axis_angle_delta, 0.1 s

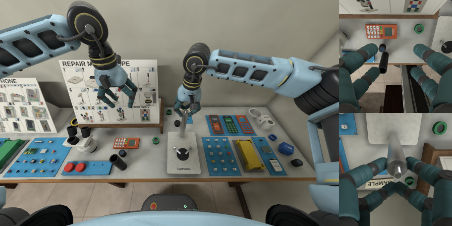R 447 -67 1005, 1 4 -100, -3 100 4, 17, tips 18 -15 129, 19 18 130, -19 4 126, -19 -5 126. L 423 169 1087, 0 0 -100, 0 -100 0, 45, tips 19 31 131, 19 -30 131, -19 -30 131, -19 30 131. Base. Head 0 50. Camera 131 1 1370, 64 0 -77, 0 -100 0

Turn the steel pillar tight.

right position: 0.0 0.0 0.1; rotation: -0.27 0.27 0.92 0.2; gripper: 0.3; thumb: 0.0 1.0 -0.4; index: 0.0 -1.7 -0.7; middle: 0.0 -1.2 -0.7; ring: 0.0 1.2 -0.7
left position: 0.0 0.0 0.0; rotation: -0.85 -0.52 -0.06 0.1; thumb: 0.0 0.0 0.0; index: 0.0 0.0 0.0; middle: 0.0 0.0 0.0; ring: 0.0 0.0 0.0
base: 0.0 0.0 0.0
head: -0.1 0.0
